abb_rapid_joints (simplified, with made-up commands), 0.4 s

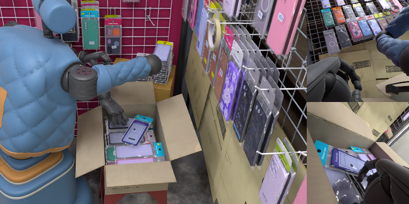R joints 108 10 -127 122 -90 101 30, 381 -186 568, -2 -17 -99, -8 -98 17, 26, tips 17 17 108, 27 76 109, 6 44 75, -13 40 66. L joints 36 40 -41 130 60 -18 -2, 498 6 729, 23 -79 -57, -46 43 -78, 0, tips 17 -39 107, 24 -50 109, 6 -44 71, -13 -40 63. Torso joints 93. Camera -500 -1155 1684, 61 52 -60, 68 -73 6
T_ROB_R: MoveAbsJ [108.1,10.3,-126.6,122.1,-89.7,101.3,30.0], v10, fine, tool0;
T_ROB_R: g_MoveTo 26.2;
T_ROB_R: Set_thumb [16.9,17.2,108.0];
T_ROB_R: Set_index [26.6,76.1,109.2];
T_ROB_R: Set_middle [5.6,43.7,74.6];
T_ROB_R: Set_ring [-13.1,40.1,66.4];
T_ROB_L: MoveAbsJ [35.9,40.0,-41.3,129.7,59.7,-18.0,-1.8], v10, fine, tool0;
T_ROB_L: g_MoveTo 0.0;
T_ROB_L: Set_thumb [16.9,-38.9,107.2];
T_ROB_L: Set_index [24.2,-50.5,108.8];
T_ROB_L: Set_middle [5.6,-44.0,70.5];
T_ROB_L: Set_ring [-13.2,-40.4,63.0];
Set_torso [93.4];

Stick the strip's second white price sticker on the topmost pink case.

T_ROB_R: MoveAbsJ [109.8,13.1,-126.2,126.0,-94.4,96.6,28.2], v40, fine, tool0;
T_ROB_R: g_MoveTo 26.8;
T_ROB_R: Set_thumb [17.0,16.4,108.1];
T_ROB_R: Set_index [27.0,76.3,109.1];
T_ROB_R: Set_middle [5.6,43.7,74.7];
T_ROB_R: Set_ring [-13.1,40.1,66.5];
T_ROB_L: Set_thumb [17.2,-40.1,106.9];
T_ROB_L: Set_index [24.3,-48.8,107.9];
T_ROB_L: Set_middle [5.6,-43.9,70.4];
T_ROB_L: Set_ring [-13.2,-40.4,62.9];
